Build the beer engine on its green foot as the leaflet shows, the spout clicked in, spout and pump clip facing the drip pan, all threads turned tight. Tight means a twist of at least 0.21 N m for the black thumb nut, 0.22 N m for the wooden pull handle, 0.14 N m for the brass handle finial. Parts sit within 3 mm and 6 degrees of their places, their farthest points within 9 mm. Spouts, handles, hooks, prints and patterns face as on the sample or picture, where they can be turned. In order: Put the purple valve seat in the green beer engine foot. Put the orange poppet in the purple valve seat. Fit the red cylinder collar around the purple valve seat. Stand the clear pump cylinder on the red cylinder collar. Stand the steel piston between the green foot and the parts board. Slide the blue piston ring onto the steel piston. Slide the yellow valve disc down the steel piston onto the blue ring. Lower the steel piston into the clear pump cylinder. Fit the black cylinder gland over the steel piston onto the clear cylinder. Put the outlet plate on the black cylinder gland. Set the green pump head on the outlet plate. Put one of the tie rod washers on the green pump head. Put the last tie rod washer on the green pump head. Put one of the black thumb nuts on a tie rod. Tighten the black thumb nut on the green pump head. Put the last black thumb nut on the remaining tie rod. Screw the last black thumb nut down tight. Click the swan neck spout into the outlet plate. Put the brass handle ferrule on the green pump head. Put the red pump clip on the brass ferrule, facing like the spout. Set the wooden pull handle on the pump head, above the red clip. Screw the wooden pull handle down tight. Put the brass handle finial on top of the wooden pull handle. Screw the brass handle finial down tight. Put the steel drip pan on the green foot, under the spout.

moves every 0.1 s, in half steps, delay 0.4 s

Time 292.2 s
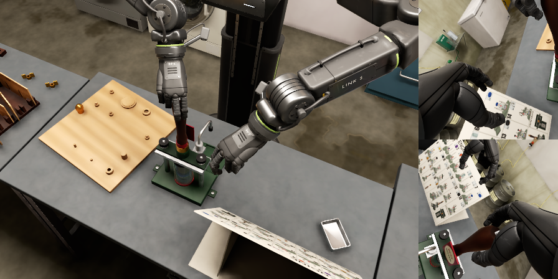C554 R487660392499600502528502404047t513510604i520569605m505569605r492534555l482533550e427590462 L516665357500600500592500540050t512492604i520430606m505429605r492466556l482467550e603603397

R499498504499482497500
Rt500502500i500498500m500498500
Rt500508500i500492500m500492500
Rt500512500i500488500m500488500
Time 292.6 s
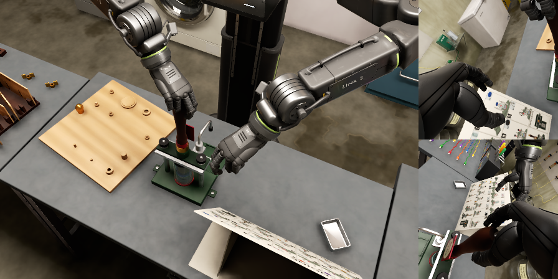C554 R487659391499600501574501433047t513510604i520569605m505569605r492534555l482533550e422601461 L516665357500600500592500540050t512492604i520430606m505429605r492466556l482467550e603603397

Rt500504500i500498500m500498500
Rt501513497i499495499m500495498r500500499l500500499
Rt502525492i498490497m499490495r500500497l500500498
R499498502500504500500t503533487i498484496m499485494l501500498
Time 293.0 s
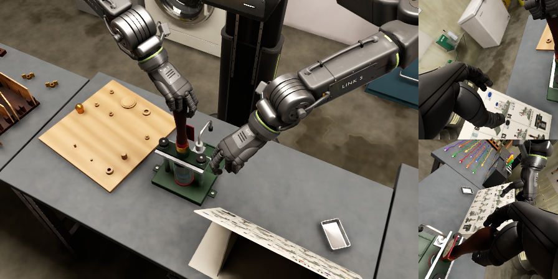C554 R487659391500600500580500439041t513512604i520566605m505566605r492534555l482533550e422604461 L516665357500600500592500540050t512492604i520430606m505429605r492466556l482467550e603603397

R501498503500526500500l501500498
R502498501499552502500t503533487i498482495m500483494r500500498l501500498e517440505
R502498501499572502500r500500498l500500498
R500498500500576500500t507533486i498484495r500500498l500500498
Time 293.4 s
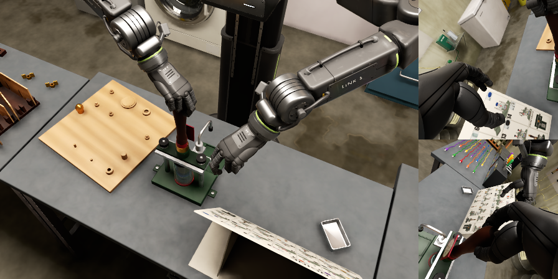C554 R487659391500600500580500439030t513519604i520561605m505561605r492534554l482533549e422604461 L516665357500600500592500540050t512492604i520430606m505429605r492466556l482467550e603603397

R498498499498558499500r500500498l500500498
Rt514534486r500500498
R494496498
Rt518534486m498482493r500501498l500501499
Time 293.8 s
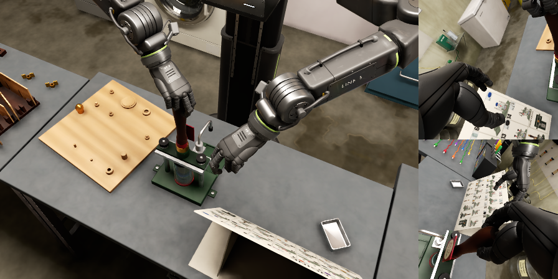C554 R487659391500600500563500422028t508519604i521559605m506561605r492534551l483533546e424596462 L516665357500600500592500540050t512492604i520430606m505429605r492466556l482467550e603603397

hold
hold
Rt510520495i497491498m500491497
Rt501502500i500499500m501499500r500500501
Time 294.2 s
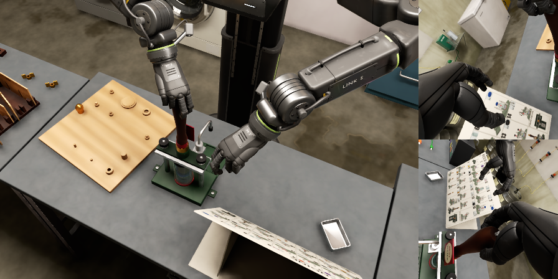C554 R487660391500600500543500409027t505520603i522558605m506560605r492534549l482533545e427589462 L516665357500600500592500540050t512492604i520430606m505429605r492466556l482467550e603603397

Rt500499500i500501500m500501500
Rt500499500i500501500m500502500
R501498504500502500500t500499500i500502500m500502500
Rt501499500i500502500m500503500
Rt503492500i499508500m500508500r500500502l500500501
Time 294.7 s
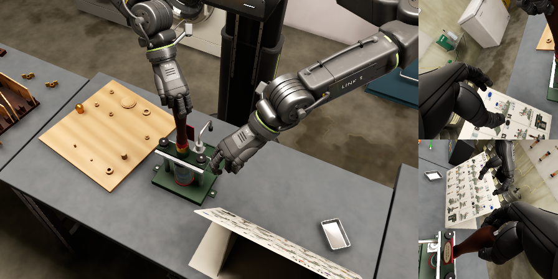C554 R487659391500600500542500409028t506519604i522559605m505560605r492534548l482534544e427589462 L516665357500600500592500540050t512492604i520430606m505429605r492466556l482467550e603603397

Rt506490500r500500503l500499503
Rt505494500i498505500m500504500
Rt504499500l501498503
R499490504i499501500r500500502 L500498513500502500500
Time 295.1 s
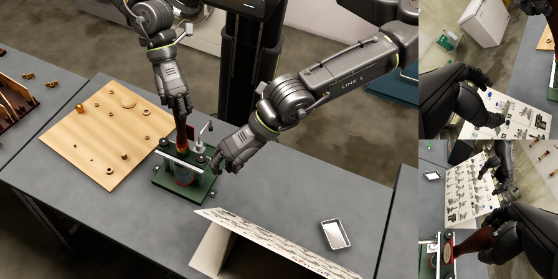C554 R487659391500600500541500409033t505516604i523561605m505563605r492534549l482534544e427589462 L516665357500600500592500540050t512492604i520430606m505429605r492466556l482467550e603603397

R495468503500498500500l500500501 L505498531500510500500
R483444501500494500500t501505500i500496500m500495500r500500503l500501502 L509498557500518500500
R463426499500486500500t501509500i499496500m500497500 L516498589500528500500
R438438503500476500500t500502500i500498500m500499500e459514537 L519498611500534500500e545508523
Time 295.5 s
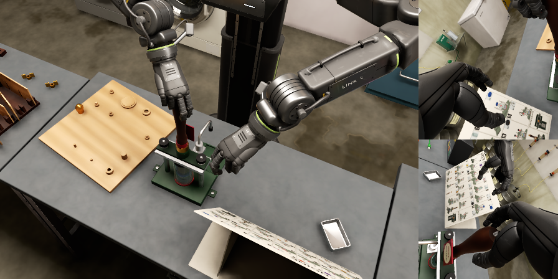C554 R487659391500600500541500409048t511508604i521568605m505569605r492534552l482533547e427589462 L516665357500600500592500540050t512492604i520430606m505429605r492466556l482467550e603603397

R412478514500470500500t500506500i499497500m500497500e441542546 L520498622500538500500e545508523
R397524528500468500500t501517497i499490499m500490498r500500498l500500499e433564552 L517498612500536500500e539506521
R392558541500470500500t500502500i500499500m500499500r500500501l500500501e432578556 L513498592500530500500
R396576551500472500500t500494501l500500501e439576560 L509500564502522501500
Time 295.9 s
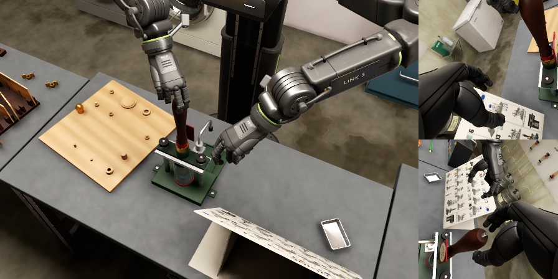C554 R483650390500600500546500411038t513515604i520565605m505566605r492534555l482533549e423588467 L518665367500600500596500529050t512492604i520430606m505429605r492466556l482467550e609604400

R402584557500476500500e445574566 L505500537
R407586563500478500500e456566566
R412584566500480500500i500501500
R413584569500480500500 L501498503
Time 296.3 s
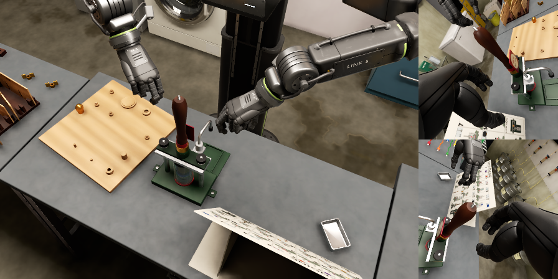C554 R469652394500600500560500420023t513524603i519559605m505560604r492534554l482533549e414596474 L521665383499600499599501511050t512492604i520430606m505429605r492466556l482467550e614605403

R414584571499482502500
R414584571499484502500
R416584574501484503500e484544562
R417584574502484501500e490538558
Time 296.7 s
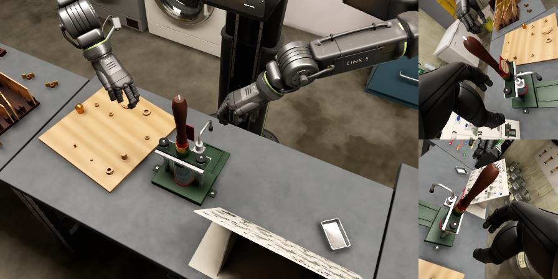C554 R452667404501600500570499429037t513514605i520564605m505564605r492534556l482533550e406608486 L521665388499600500600501506050t512492604i520430606m505429605r492466556l482467550e616606404

R419584575502486501500e494536553
R419584575500486500500e496536551
R421584578499486502500e499536544
R421584578499486502500e500532538
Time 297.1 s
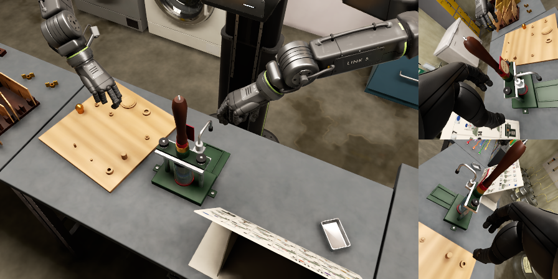C554 R437682416500600500577499436038t513514605i520564605m505564605r492534556l482533550e402618499 L521665388499600500600501506050t512492604i520430606m505429605r492466556l482467550e616606404

R422584580500488500500e502532528
R423584578500488500500e502528520
R424584581499488502500
R424584579501488503500
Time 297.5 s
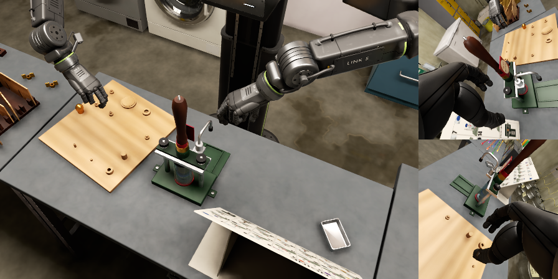C554 R421698430501600500583499444038t513514605i520564605m505564605r492534556l482533550e401626510 L521665388499600500600501506050t512492604i520430606m505429605r492466556l482467550e616605404

R426582579501488503500
R436576570
R453566554499494502500
R471550533499496502500
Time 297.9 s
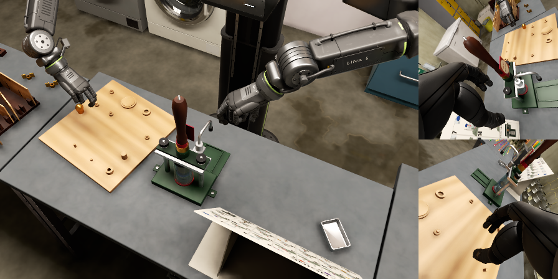C554 R409712442501600500586499449038t513514605i520564605m505564605r492534556l482533550e401630513 L521665388499600500600501506050t512492604i520430606m505429605r492466556l482467550e616606404

R486528517
hold
R501500503
hold
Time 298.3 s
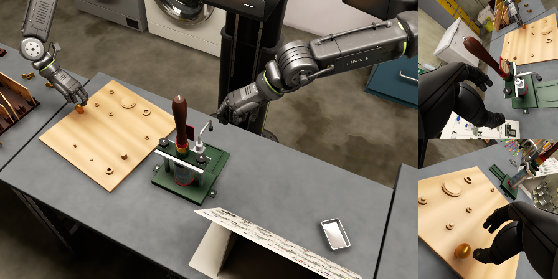C554 R396726455501600500589499454038t513514605i520564605m505564605r492534556l482533550e402637513 L521665388499600500600501506050t512492604i520430606m505429605r492466556l482467550e616606404

hold
hold
hold
R503498499
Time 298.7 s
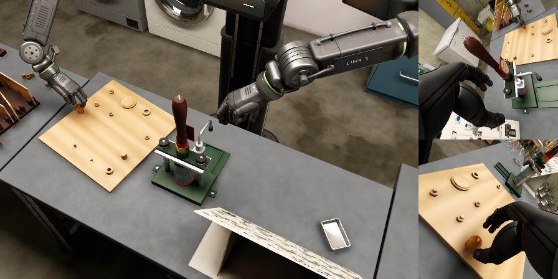C554 R395729456500600500589500455038t513514605i520564605m505564605r492534556l482533550e402638512 L521665388499600500600501506050t512492604i520430606m505429605r492466556l482467550e616606404

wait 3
R504518501
R504534501500498500500
R504542501
R502534501
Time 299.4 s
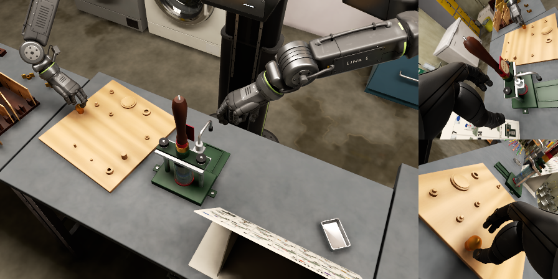C554 R395729456500600500589500455038t513514605i520564605m505564605r492534556l482533550e402638512 L521665388499600500600501506050t512492604i520430606m505429605r492466556l482467550e616606404

R501520503
hold
hold
Rt500504499i500498500m500498500
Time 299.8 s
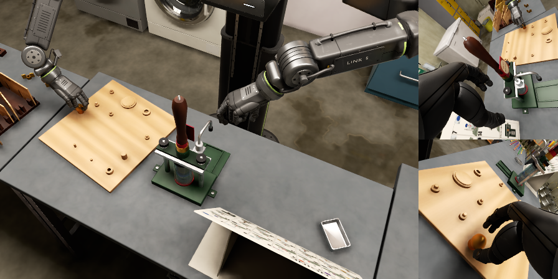C554 R396734456500600500590500456038t513514605i520564605m505564605r492534556l482533550e404642509 L521665388499600500600501506050t512492604i520430606m505429605r492466556l482467550e616606404

Rt500506499i500496500m500495500
Rt500505500i500496500
Rt500503500i500496500m500495500
Rt500503500i500496500m500495500
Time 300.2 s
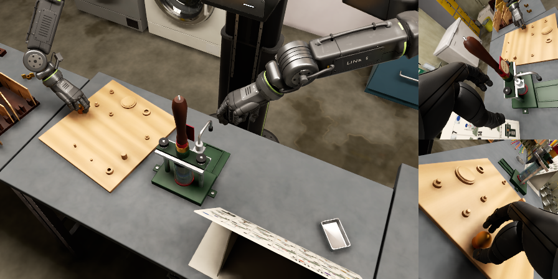C554 R396736456500600500590500456036t513515605i520564605m505564605r492534556l482533550e404643509 L521665388499600500600501506050t512492604i520430606m505429605r492466556l482467550e616606404

Rt500504500i500496500m500495500
Ri500496500m500495500
Rt499499500i500496500m500501500
Rt499500500i500499500m500499500
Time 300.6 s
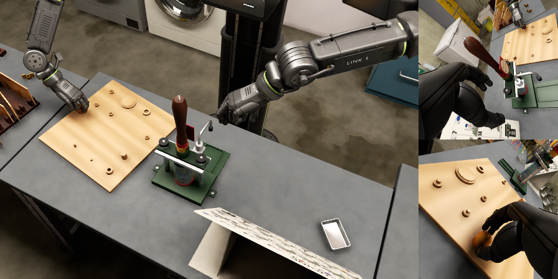C554 R395736456500600500590500456027t513520604i520559605m505558605r492534556l482533550e404643509 L521665388499600500600501506050t512492604i520430606m505429605r492466556l482467550e616606404

Rt500508498i500498499m500496498r500500499l500500499
Rt502516496i499496498m500493497r500500497l500500498
Rt502514497m500494498l501500498
Ri499495499r500500498l501500498
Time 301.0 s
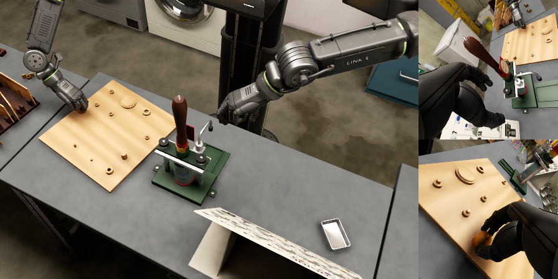C554 R396736456500600500590500456023t512520605i520555605m505556605r492534556l482533550e404643509 L521665388499600500600501506050t512492604i520430606m505429605r492466556l482467550e616606404

R502488501m500493498r500500498l501500498
R505474497t500512497r499500498l500500498e495478503
R518452491500502500500r499500498l500500498
R534434479500504500500
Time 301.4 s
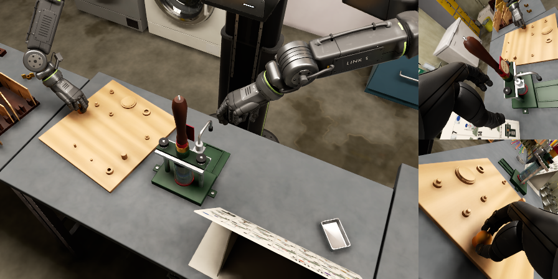C554 R395736456500600500590500456020t513523604i520556605m505555605r492534553l482533548e404643509 L521665388499600500600501506050t512492604i520430606m505429605r492466556l482467550e616606404

R553420465500506500500t501513496i499494498r500500498l500500498
R570412453500508500500t501515496i499493498m499492497r500501498
R580410446501508498500t501517495i499492498m499491496r500501498l500501498
R583410443499508497500r500501498
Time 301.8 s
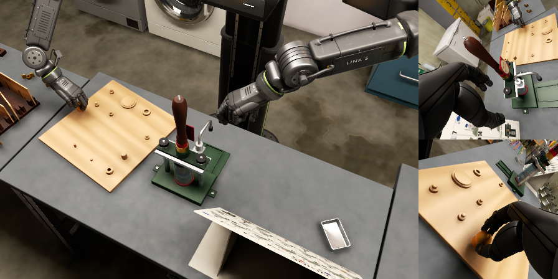C554 R397731455500600500589500455020t513523604i520556605m506555605r491534551l482533546e403640510 L521665388499600500600501506050t512492604i520430606m505429605r492466556l482467550e616605404

R585412443499508497500
R583412443498510499500r500501499l500501499e495466488
R585412443500510500500
R585412443500510500500
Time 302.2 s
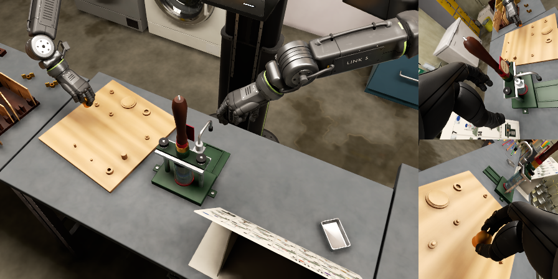C554 R408717447500600500587501451020t513523604i520555605m505555605r491535549l482533544e401632515 L521665388499600500600501506050t512492604i520430606m505429605r492466556l482467550e616605404

R585412443501510498500
R585412443501508498500
R583412443501508498500e501466450 Le498498499
R583412445498510499500e504458447
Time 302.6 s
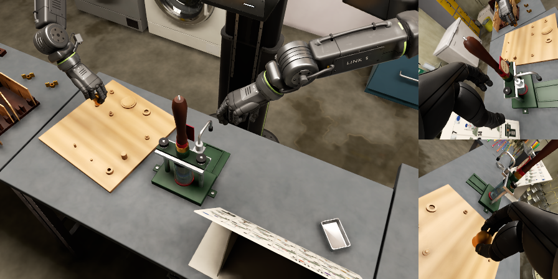C554 R423702436499600500584501446020t513523604i520555605m505555605r492536547l482535543e401626514 L521665388499600500600501506050t512492604i520430606m505429605r492466556l482467550e616605404

R583412445498510499500
R585412445498510499500
R585412445501508498500
R585412445501508498500
